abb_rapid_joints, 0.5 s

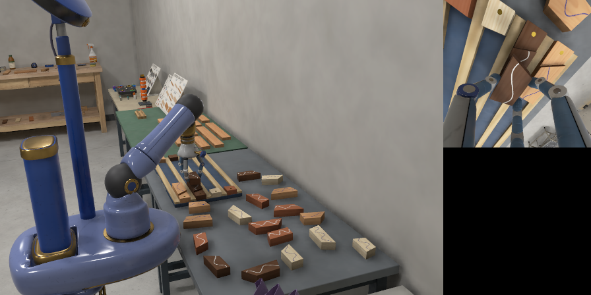R joints -22 55 53 85 -47 64 -95, 373 432 92, 0 0 -100, -100 1 0, 50, tips 0 -41 151, 24 15 150, -25 15 150. Torso joints 583. Base. Camera -34 -1299 807, 29 90 -32, 95 -32 -3
MoveAbsJ [-21.7,54.6,53.4,84.8,-46.5,64.4,-95.0], vmax, fine, tool0;
g_MoveTo 50.1;
Set_thumb [0.0,-41.4,151.1];
Set_index [24.4,15.2,150.3];
Set_middle [-24.9,14.8,150.2];
Set_torso [582.8];
Set_base [0.0,0.0,0.0];

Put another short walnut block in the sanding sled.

MoveAbsJ [-21.7,54.6,53.4,84.8,-46.5,64.5,-95.0], vmax, fine, tool0;
g_MoveTo 35.0;
Set_thumb [0.0,-35.6,150.6];
Set_index [23.3,12.8,149.8];
Set_middle [-22.2,10.2,149.1];
Set_base [1.8,70.6,0.2];
